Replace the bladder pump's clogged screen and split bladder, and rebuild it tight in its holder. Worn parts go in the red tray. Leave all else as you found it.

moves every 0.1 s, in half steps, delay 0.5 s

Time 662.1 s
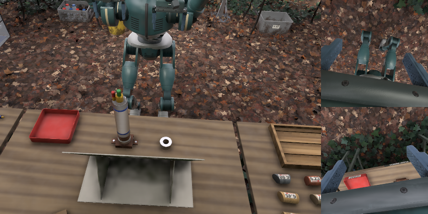C548 R449634507500600500600500493110e389598549 L515632484500600499400500506110e571592532

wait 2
Re498496500 L500502500e502494500
R500502500e496490498 Le504488500
Re494486499 Le506484497
Re492482497 Le507480495
Re492478497 Le509476495
Re491474495 Le509472495
Re491472495 Le509468495
Re491470495 L500502500e509466495
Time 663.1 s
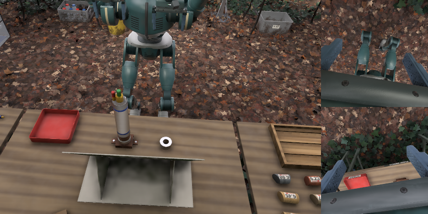C548 R449634507500600500600500493110e389597549 L515632484500600499400500506110e572591532

Re491470495 Le507466493
Re491470493 Le507466493
Re493468493 Le507466493
Re493468493 L500500500e507466491
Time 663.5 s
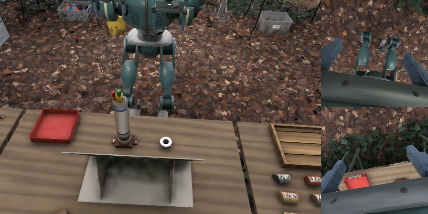C548 R449634507500600500600500493110e387592548 L515632484500600499400500506110e573586531

Re493470493 L500500502e505468491
R500500500e495474495 Le503472494
R500498500e497478494 Le503476494
Re498480496 L500498500e501480494
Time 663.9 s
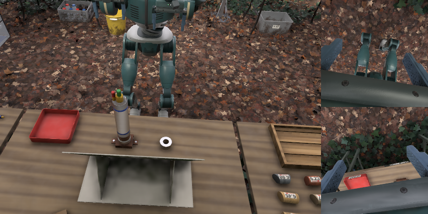C548 R449635507500600500600500493110e386586547 L515632484500600499400500506110e575578529

Re498484496 Le502484496
hold
hold
hold
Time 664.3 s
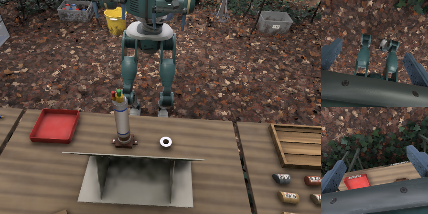C548 R449635507500600500600500494110e384579545 L515632484500600499400500506110e576572528

hold
R484516488492496499468 L476500489500514500468
R468536472484492500500 L449504478500530500500
R451556462482490500500e463532508 L424510467500536500500e436508453
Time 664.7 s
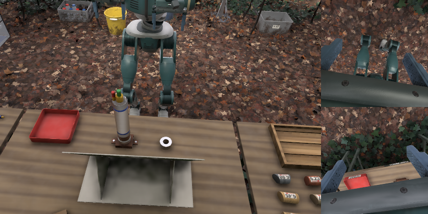C548 R449635507500600500600500493110e384576544 L515632484500600499400500506110e576568527

R444564454482490500500 L413510462500536500500e420510451
R442570453480490498500 L413508462500534500500e418518453
R440570453480490498500e451568512 L421508465500534500500e425524461
R444564456480490498500e453578512 L436508471500536500500
R451558460480490500500e457576515 L453506479500534500500
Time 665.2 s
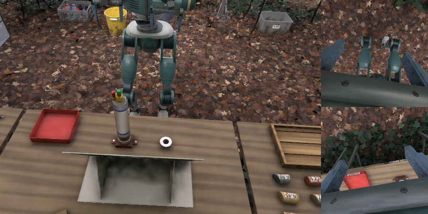C548 R447637506500600496600500496104e381579545 L512632483500600499401500513104e572569523

R462544466480492498500e466566520 L477502491500520500500
R471530475482492498500
R484514486
R495504495496498500500
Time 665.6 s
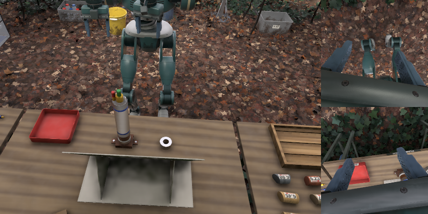C548 R433653495501598481600499504078e371590547 L492634474500600500409500541078e555573513

hold
hold
hold
B506499500
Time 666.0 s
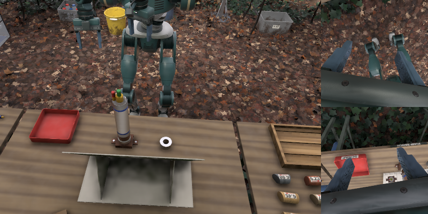C548 R425663488504594467599499511078e363604552 L485635472501600500417500555078e549576510

B516497500
R500502498 B528495500
B539493501
B548492501
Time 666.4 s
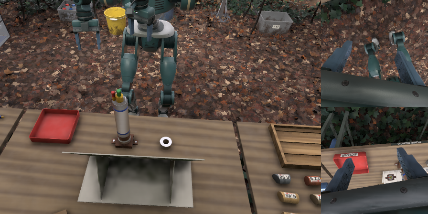C548 R424664487504594466599500512078e363605552 L485635472500600500416500555078e549576511

B556491501
B561490500
B564489500
L498500498 B565489501
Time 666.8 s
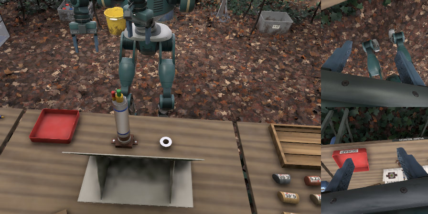C548 R422664479504594466599500512078e361605546 L483635464500600500416500555078e548576504

B564489501
B560489501
R500500500 B555490500
B548492500
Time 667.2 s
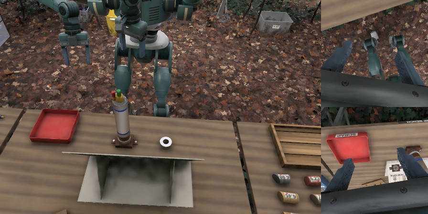C548 R417664455504594466599500512078e356605523 L478635439500600500416500555078e543576482

B539494500
B529495501
B517497501
B506499500
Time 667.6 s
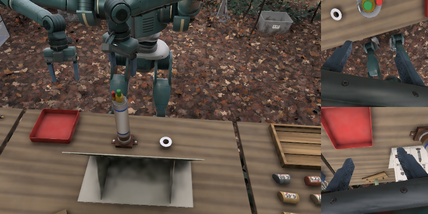C548 R411664427505594466599500513078e350605495 L472635412500600500416500555078e536576454

hold
hold
hold
hold
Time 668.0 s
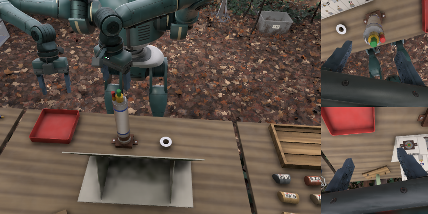C548 R408664411505594466599500513078e346605478 L469635396500600500416500554078e532576437

hold
hold
R516518500524530499503
R536538502548560498500
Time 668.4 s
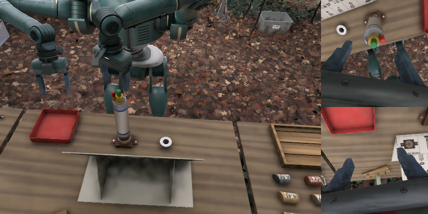C548 R408664412505594466599500513078e346605476 L469635396500600500416500555078e532576435

R558552497558572493500
R572558495557572487500e574494396
R580560494554572477500e562520414
R586560492551572472500e544544432
R589560487546572464500e526562451
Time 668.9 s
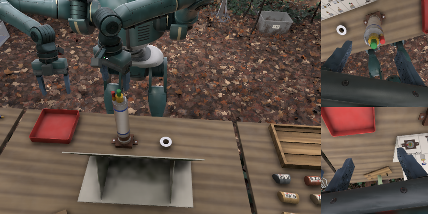C548 R408665412502596472600499504081e348603472 L468635396500600500416500554078e532576435

R591558483539572457500e510572469
R588554479533574452500e491580489
R586550476528574448500e480586502
R577542473519572443500e470588518
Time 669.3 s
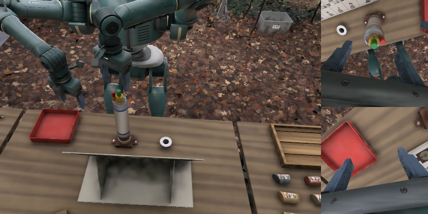C548 R423677410507599512587500452081e364601450 L469635396500600500416500554078e532576435

R565532472511572442500
R547518474503574441500
R527506475495570444500
R508502483494546466500
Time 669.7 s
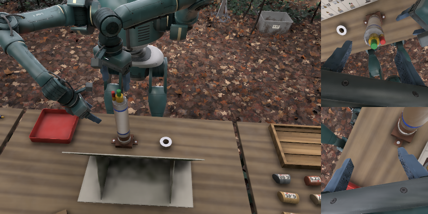C548 R443690407547584527550500413081e367616441 L469635396500600500416500555078e532576435

R497500492497518488500
hold
hold
hold
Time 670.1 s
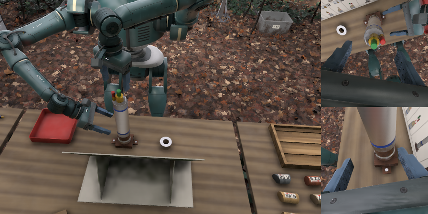C548 R458698402584554499498501400081e361636447 L469635396500600500416500554078e532576435

hold
hold
R500500502
hold
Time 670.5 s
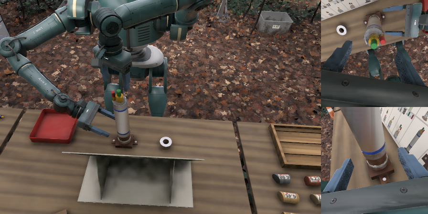C548 R459698400589541480478501402081e357645454 L469635396500600500416500554078e532576435

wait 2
R518512496500502500487 L502514504500516500490
R537524494 L505528505500532500500
R551528492 L505540505500536502500
R551524488 L503548506500530502500
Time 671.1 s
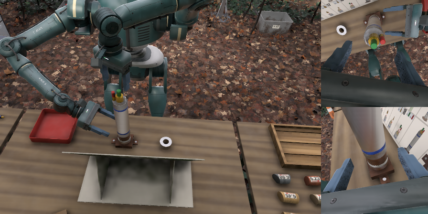C548 R459698400589541480478500402081e357645454 L469635396500600500416500554078e532576435

R541518491 L502560504500518500500e515534474
R527512493500500500460 L500568502
R514506496500500500460 L500570500
R504502500500500500461 L500566500
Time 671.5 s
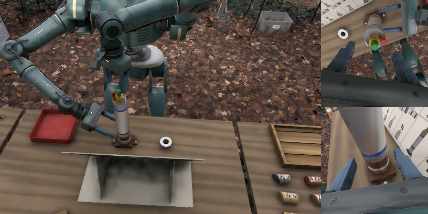C548 R464702399589541479477500403068e359647452 L469639397500600500425500566068e534578434

L500550500500500500500
L500534502
L500516500
hold
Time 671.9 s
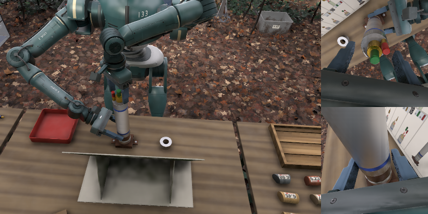C548 R472705397589541479477500403059e366651447 L470650397500600500433500574068e536584430

hold
L500498500500500500460
L500498500500500500460
L500500500500500500460
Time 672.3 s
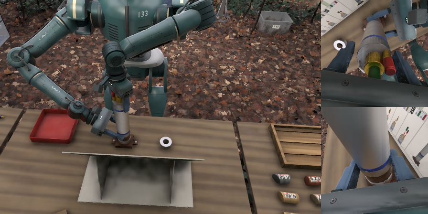C548 R472705397589541479477500403053e366651447 L470662397500600500433500574068e536589427

L500500500500500500460
L500500500500500500490
L500500500500500500490
L500500500500500500490
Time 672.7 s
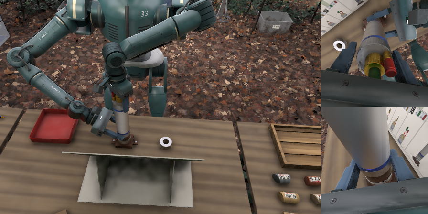C548 R472705397589541479477500403053e366651447 L470662397500600500433500574058e536589427

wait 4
L500500500500456500500e491484507
L500500500500410500500
L500500500500388500500
L500500500500388500500e480472518
L500500500500388500500
L500500500500388498500
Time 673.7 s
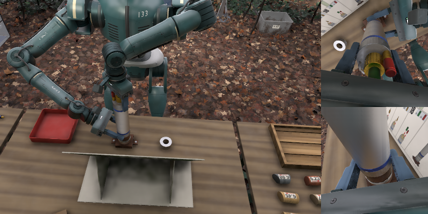C548 R472705397589541480478500402053e366651447 L469662397500600500431500573054e536589427

L500500500500388498500
L500500500500390498500e485486510
L500500500500392498500e494496503
L500500500500392498500e500502498
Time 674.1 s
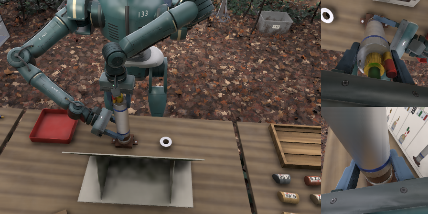C548 R472705397589541481479500402053e367651446 L470662397500600500401500513053e533583430

L500500500500392498500e498500498
L500500500500392498500e498500500
L500500500500392498500e496500500
L500500500502392498500e496498502
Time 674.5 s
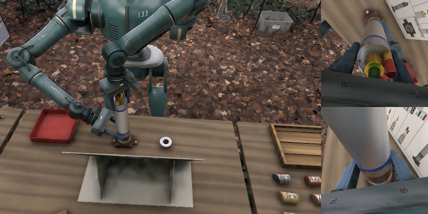C548 R472705397589540480478500403053e367651446 L470662397500600500430499429053e530579433

L500500500502390498500e496498500
L500500500502390498500e500504498
L500500500502392498500e496500500
L500500500502392498500e496498502
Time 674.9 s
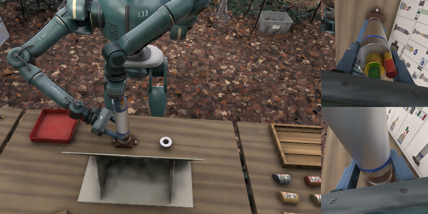C548 R472705397589540480477501403053e367651447 L470662397500600499503499400053e530579433

L500500500502392498500e500502498
L500500500502392498500e502504498
L500500500502390500500e498500500
L500500500500390500500e498500500
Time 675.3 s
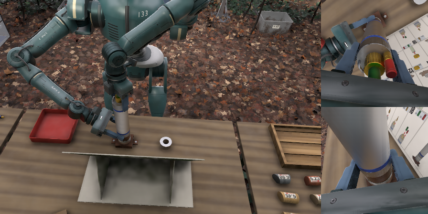C548 R472705397589541480477501403053e367651446 L470662397500600499574500433053e529579433

L500500500500392500500e500502498
R498500500498500500500 L500500500502392500500e500502498
L500500500502392500500e500502498
L500500500500392500500e504504498
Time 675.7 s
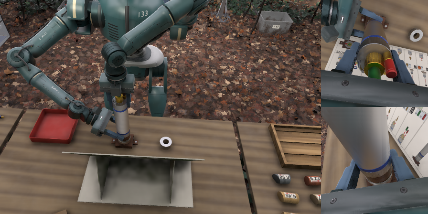C548 R472705397589541480477501403053e367651446 L470662397500600500600500507053e529579433

L500500500500392500500
L502500498502398500500
L500500498502436500500
L500500500500476500500
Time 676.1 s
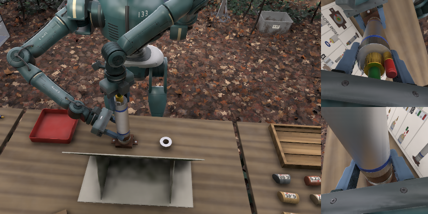C548 R472705397589541480477501403053e367651446 L469662397500600499571500570053e529578433

hold
hold
L502500498502500500515
hold
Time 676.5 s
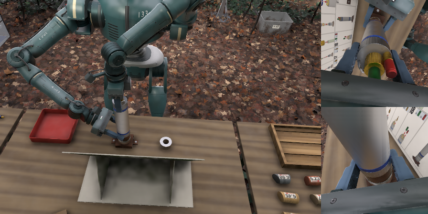C548 R472705397589541480477501403053e367651446 L469662397500600500495500600053e527577435

hold
hold
L498500502500508500500
L498500502500548500500
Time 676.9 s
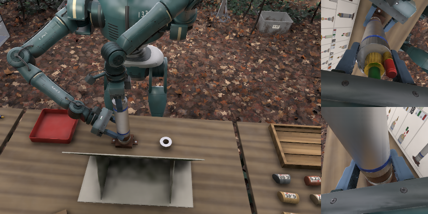C548 R472705397589541480477500403053e367651446 L469662397500600500490500600053e526576435

L500500500500588502500
L500500500500608502500
L500500500500612500500
L498500500500612500500
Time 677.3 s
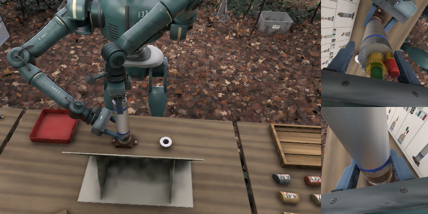C548 R472705397589541479478500403053e366651446 L470662397500600500491500600068e526576435

L500502500500612502500
L500502500500612502500
L500500500500612500500
L498500500500612500500
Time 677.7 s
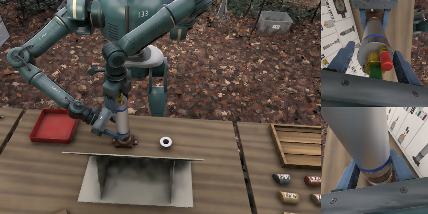C548 R472705397589541479477500403053e366651446 L470662397500600500552500585068e530580432

L498500500500612500500
L500500500500612502500e511520491
L500500500500612502500
L498500502500612500500
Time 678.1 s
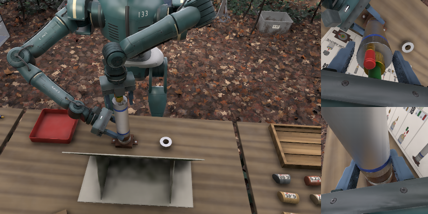C548 R472705397589541479477500403053e366651446 L470662397500600500596500529068e535587428

L500502500500612500500
L500500500500612500500
L500500500502612500500
L500500500502612500500e503518494
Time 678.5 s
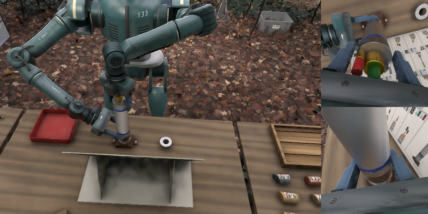C548 R472705397589541479477500403053e366651446 L470662397500600500580500440068e538592425

L500500500500612502500
L500500500500612502500
L498502500500612502500
L498500500500612500500e502514496
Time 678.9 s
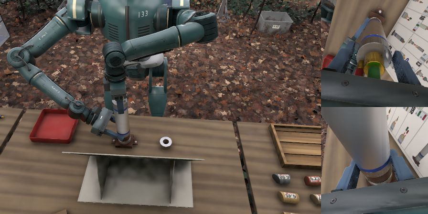C548 R472705397589541479477500403053e366651446 L470662397500600500509500400068e540598423

L500500500500604500500
L500500500500566500500
R500500500
hold
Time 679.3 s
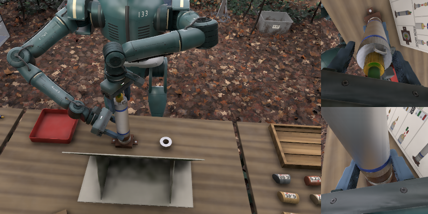C548 R472705397589541479477500403053e366651446 L470662397500600500432500427068e541602421

L500500500500500500460
L500500500500500500460
L500500500500500500460
L498500500500500500460
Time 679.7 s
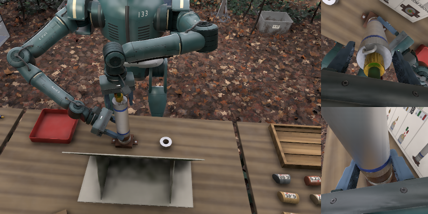C548 R472705397589541479477500403053e366651446 L470662397500600500403500477068e541605421

L498500500500492500490
L498500500500454500490
L500500500500412500490
L500500500500392500500e497478506
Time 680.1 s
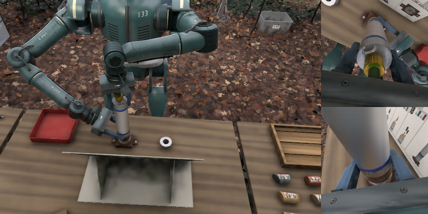C548 R472705397589541479477500403053e366651446 L470662397500600500402500478053e541605420

L500500500500388500500
L498500500500388498500
L498500500500388498500
L500500500500388498500
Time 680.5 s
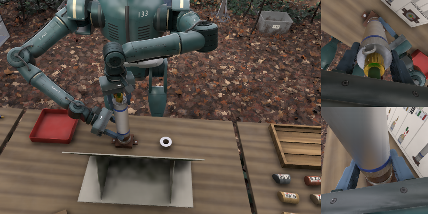C548 R472705397589541479477500403053e366651446 L470662397500600500410500457053e541605421

L500500500500388498500e493476509
L500500500500388498500
L500500500500388498500
L500500500500386498500e489474509
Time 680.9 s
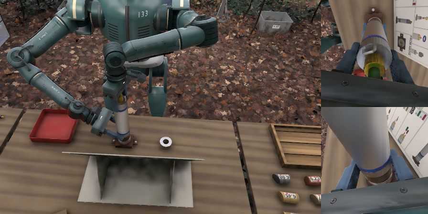C548 R472705397589540479477500403053e366651447 L469662397500600500471500404053e540600422

L500500500502388498500
L500500500502388498500
L500500498500388498500
L500500500500388498500e482470516
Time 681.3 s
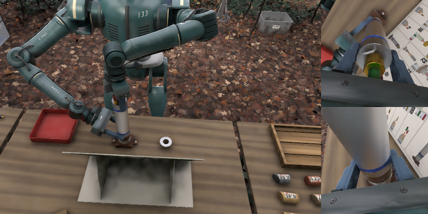C548 R472705397589540479477500403053e366651446 L469662397500600500551500414053e539596423

L500500498500388498500
L500500498500388498500
L502498498502388498500
L502498500502388498500
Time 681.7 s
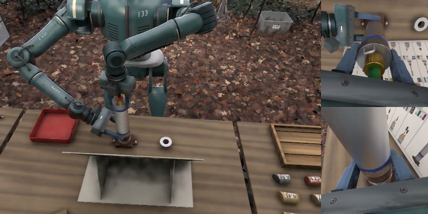C548 R472705397589541480477501403053e367651446 L469662397499600500596501471053e538591425

L500498500502388498500
L500498500502388498500e470470522
L502498500502394498500
L502498500502434498500
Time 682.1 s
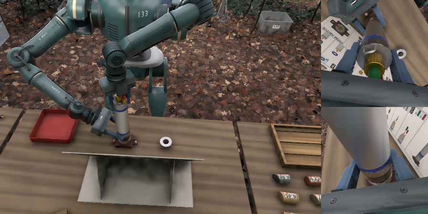C548 R472705397589541479477501403053e367651446 L469662397499600500580501560053e534585429

L502498502502476498500
hold
hold
L500498500502500500515
